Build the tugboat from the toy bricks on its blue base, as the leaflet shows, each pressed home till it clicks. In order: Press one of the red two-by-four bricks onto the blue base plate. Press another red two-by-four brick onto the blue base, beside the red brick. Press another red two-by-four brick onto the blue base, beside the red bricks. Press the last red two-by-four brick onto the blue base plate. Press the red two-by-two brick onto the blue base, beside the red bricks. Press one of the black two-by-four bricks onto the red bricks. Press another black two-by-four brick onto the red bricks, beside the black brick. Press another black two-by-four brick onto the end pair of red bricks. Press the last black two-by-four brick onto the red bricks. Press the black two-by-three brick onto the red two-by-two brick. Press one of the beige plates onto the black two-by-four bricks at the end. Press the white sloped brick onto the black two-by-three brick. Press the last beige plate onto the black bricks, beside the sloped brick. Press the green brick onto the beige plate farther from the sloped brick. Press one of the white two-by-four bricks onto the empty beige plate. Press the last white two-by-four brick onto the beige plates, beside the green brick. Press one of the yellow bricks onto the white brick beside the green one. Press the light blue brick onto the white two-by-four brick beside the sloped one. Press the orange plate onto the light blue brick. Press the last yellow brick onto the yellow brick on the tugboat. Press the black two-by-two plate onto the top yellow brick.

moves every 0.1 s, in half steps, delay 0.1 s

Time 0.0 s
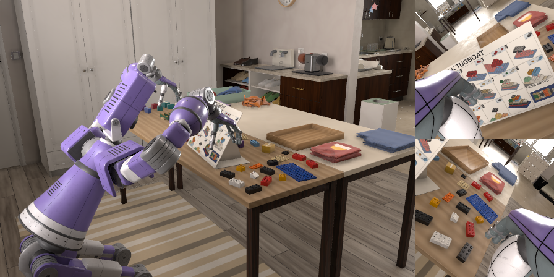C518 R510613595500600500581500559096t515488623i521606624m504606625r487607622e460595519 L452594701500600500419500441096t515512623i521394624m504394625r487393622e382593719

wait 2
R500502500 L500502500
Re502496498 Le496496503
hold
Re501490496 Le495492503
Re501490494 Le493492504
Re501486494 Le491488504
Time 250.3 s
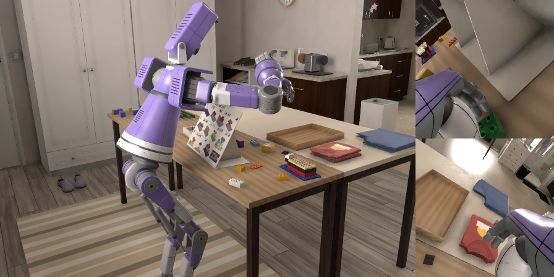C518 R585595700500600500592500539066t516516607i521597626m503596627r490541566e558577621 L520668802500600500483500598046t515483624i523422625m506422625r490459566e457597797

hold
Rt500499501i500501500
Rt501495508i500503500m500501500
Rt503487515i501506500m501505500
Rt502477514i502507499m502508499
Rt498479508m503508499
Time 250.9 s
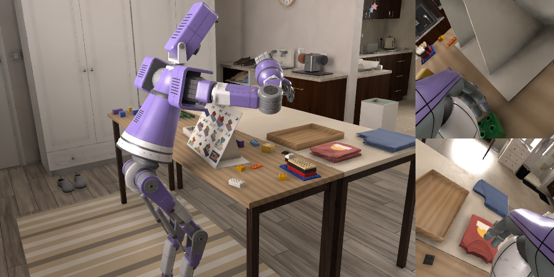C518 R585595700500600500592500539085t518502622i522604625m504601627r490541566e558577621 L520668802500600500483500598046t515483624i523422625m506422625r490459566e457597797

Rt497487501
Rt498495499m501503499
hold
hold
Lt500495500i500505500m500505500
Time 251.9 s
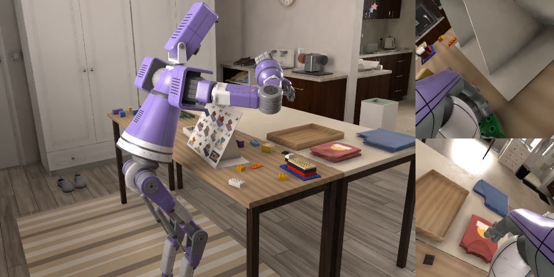C518 R585595700500600500592500539096t515488623i523605625m506607625r490541566e558577621 L520667802500600500483500598028t515475624i524432625m506432625r490459566e457597797

Lt504465486i498515495m500514494
Li498517494m499515493r500500497
L500490500t504466486i498519494m499518493r500500497
L500472500
L502446502500492500500r500500497e481470518
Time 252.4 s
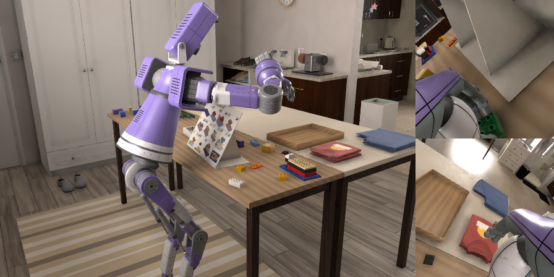C518 R585595700500600500592500539096t515488623i523605625m506607625r490541566e558577621 L520665802500600500483500598025t515473624i524432625m506432624r490459561e456596797

L509424504500480500500
L516410509500466500500r500499497
L526406515500452500500
L535408519500446500500t504467487i497517495m499516494r500499498
L543410522500444500500
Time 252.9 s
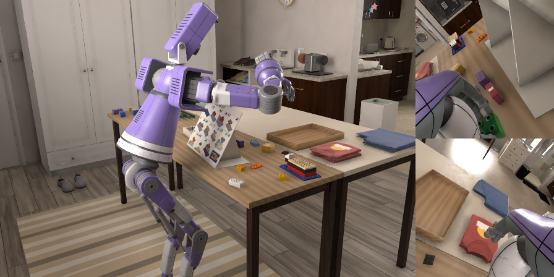C518 R585595700500600500592500539096t515488623i523605625m506607625r490541566e558577621 L525642805500600501451499587025t515473624i524432625m506432625r490458557e449586802

L548412525498442500500
L550412526498442498500t503469487m500515494r500499499e504462507
L553414528500444498500t503469488i499517495e507458505
L550416526500444500500i499516495
L553414528500442500500t503470488
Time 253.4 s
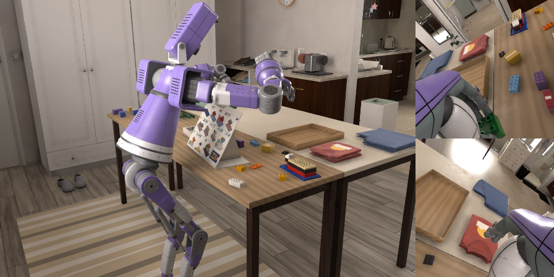C518 R585595700500600500592500539096t515488623i523605625m506607625r490541566e558577621 L538619812500600500414500551025t515473624i524432625m506432625r490457556e450576804

L550416526500444500500
L550416526502446500500
L550420524502446500500t502471489m500514495
L544428524500456498500
L535442519500472498500
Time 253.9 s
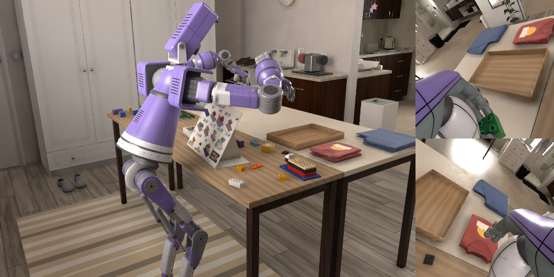C518 R585595700500600500592500539096t515488623i523605625m506607625r490541566e558577621 L551598819500600500400500505026t515473624i524432625m506432625r490457556e459566802

L523464512500486500500
L509486504
hold
L500500500502500500500
L500500500
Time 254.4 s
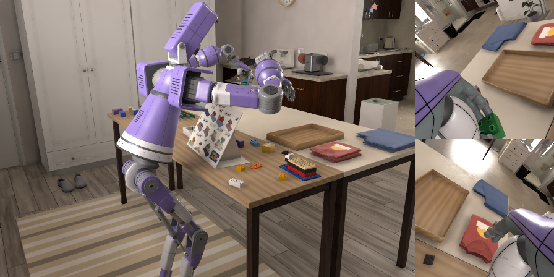C518 R585595700500600500592500539096t515488623i523605625m506607625r490541566e558577621 L554593820500600500400500499026t515473624i524432625m507432625r490457556e462564801

Lt503472490i498515496
B499500503
B494502510
B486505522
R496498499 B478508534
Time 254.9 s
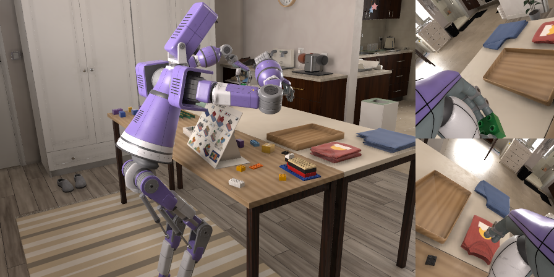C518 R582596704499600500591501542096t515488623i523605625m506607625r490541566e557577624 L548593823500600500400500496026t515473624i524432625m507432625r490457556e456564800

B471510545
Lt503473491i498514496m499513495 B465512555
B460513563
B456514569
B452515574
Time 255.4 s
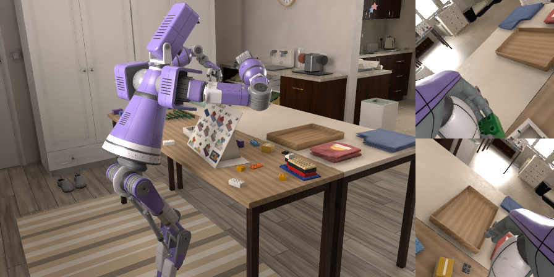C518 R554595726499600500580501560096t515488623i523605625m506607625r490541566e547577643 L496593835500600500403500475026t515473624i523432625m506432625r490457556e411564794

B450515578
B449515579
Lt503472490 B449515579
B450515577
R502500500502500500500 B452515575
